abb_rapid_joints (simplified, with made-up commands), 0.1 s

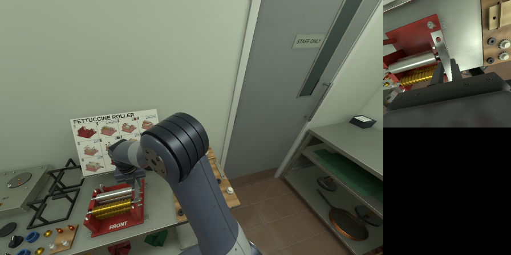R joints -38 35 84 -1 60 38, 431 287 164, 2 -1 -100, 1 -100 1, 19. Torso joints 568. Base. Camera 26 133 749, 78 -20 -59, -25 -97 0
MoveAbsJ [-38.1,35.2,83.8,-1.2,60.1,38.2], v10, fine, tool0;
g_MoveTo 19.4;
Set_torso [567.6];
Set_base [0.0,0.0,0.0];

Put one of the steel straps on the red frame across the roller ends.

MoveAbsJ [-44.1,39.4,75.3,-0.5,64.5,43.3], v400, fine, tool0;
g_MoveTo 10.1;
Set_base [0.1,0.1,0.0];
